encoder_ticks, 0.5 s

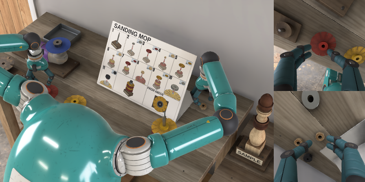R joints 104 59 -67 80 89 -89 -95, 612 -205 50, 5 4 -100, -76 65 -1, 37, tips 0 -28 146, 12 27 146, -12 27 147. L joints 99 131 -83 135 -78 72 -39, 301 436 63, -1 1 -100, 42 -91 -1, 42, tips 0 30 146, 12 -29 147, -12 -29 147. Torso joints 373. Base. Camera -601 -761 1468, 56 42 -72, 57 -82 -3
3232,2724,1291,2962,3065,1037,963,37,0,-28,146,12,27,146,-12,27,147,3179,3536,1098,3583,1163,2869,1607,42,0,30,146,12,-29,147,-12,-29,147,373,0,0,2048

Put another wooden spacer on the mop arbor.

3199,2710,1284,2953,3047,1064,964,29,0,-21,144,12,22,146,-12,21,146,3179,3536,1098,3583,1163,2869,1606,42,0,30,146,12,-30,147,-12,-29,147,373,0,0,2048
